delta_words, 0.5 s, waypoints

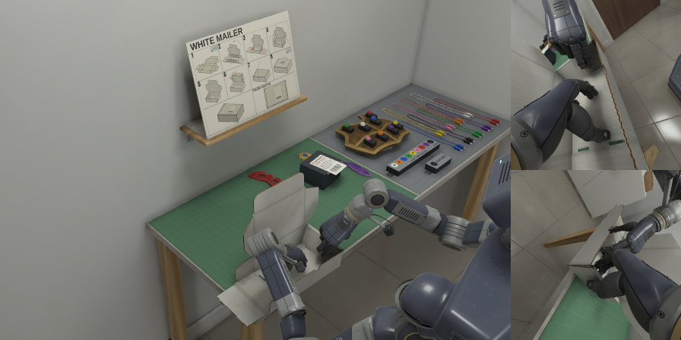R 234 1144 1199, -18 90 41, -75 14 -65, 19, tips 21 40 124, 22 78 128, 5 69 128, -11 43 56, -22 42 51. L 111 1174 1102, 0 100 2, -65 1 -76, 78, tips 15 0 124, 24 -93 125, 6 -93 125, -10 -40 66, -21 -39 60. Base. Camera 1952, 0 58 81, 100 -1 0

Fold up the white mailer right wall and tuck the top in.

R left 2 down 9 near 1 tipaway 5 cw 1 tipright 6 close 4t497512496i501515499m501488497r500500500l501499501 L down 17 near 1 tipright 1 close 15t499493501i500500500m499494501l500500499 B500500500
